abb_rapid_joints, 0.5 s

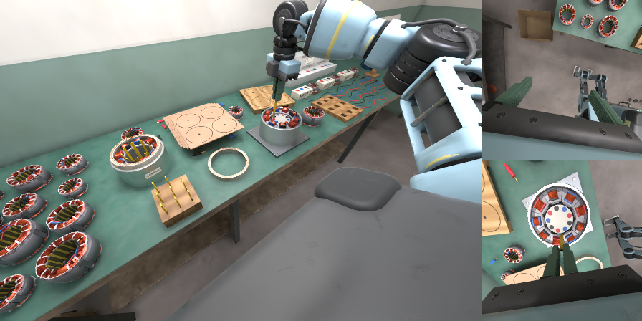R joints 143 58 -107 74 -80 95 115, 563 -474 193, 0 0 -100, -98 18 0, 8. L joints 53 127 14 104 137 -114 21, 279 432 434, 0 0 -100, 0 -100 0, 110. Torso joints 365. Base. Head -36 48. Camera 192 -46 465, 54 -39 -74, -59 -81 0
T_ROB_R: MoveAbsJ [142.7,58.3,-107.0,73.7,-79.6,95.5,114.7], vmax, fine, tool0;
T_ROB_R: g_MoveTo 8.1;
T_ROB_L: MoveAbsJ [53.1,127.2,13.8,104.1,137.4,-113.6,21.4], vmax, fine, tool0;
T_ROB_L: g_MoveTo 110.0;
Set_torso [365.4];
Set_base [0.0,0.0,0.0];
Set_head [-36.0,48.0];

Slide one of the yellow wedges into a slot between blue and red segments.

T_ROB_R: MoveAbsJ [141.5,58.8,-106.9,74.3,-79.4,94.2,114.9], vmax, fine, tool0;
T_ROB_R: g_MoveTo 6.8;
Set_base [0.0,-0.1,0.0];
